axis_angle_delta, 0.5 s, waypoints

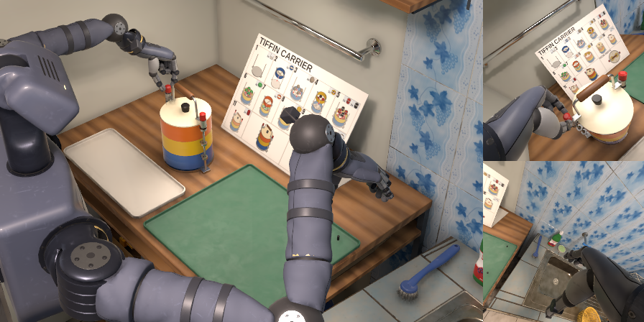R 569 -227 392, 0 0 -100, 100 0 0, 96, tips 15 -12 123, 21 106 124, 4 106 125, -13 107 122, -28 104 102. L 531 572 202, 5 -17 -98, -100 0 -5, 5, tips 16 -33 125, 16 -61 126, 7 -45 63, -10 -43 56, -22 -41 51. Base. Camera -93 -1064 1332, 36 69 -63, 88 -47 -1

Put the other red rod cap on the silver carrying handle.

right position: 0.0 0.0 0.0
left position: 0.0 0.0 0.0; gripper: 1.5; thumb: 0.0 0.6 0.0; index: -0.1 -0.6 0.0; middle: 0.0 -0.1 0.4; ring: 0.0 0.0 0.4; little: 0.0 0.1 0.4
base: 0.0 0.0 0.0
